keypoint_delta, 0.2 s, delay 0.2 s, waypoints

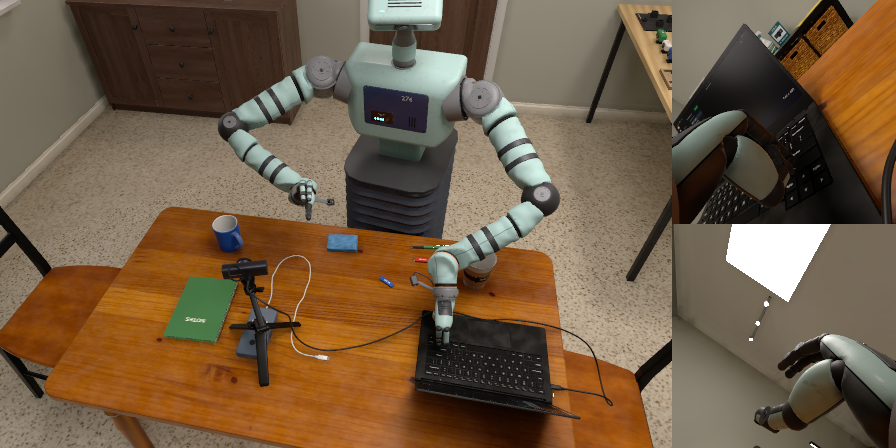R -101 819 912, 8 -1 -100, 2 -100 1, 48, tips 12 9 104, 18 69 105, 3 70 106. L 223 1117 712, -2 97 -26, 3 26 96, 0, tips 18 -37 68, 15 -40 105, 6 -37 63. Base. Camera 1151, -3 69 72, 100 4 0

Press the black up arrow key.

R498500500503505501504496501t500500499i500500500m500500500 L503501508501500501501500501t501500501i500499501m500500500 B500501500
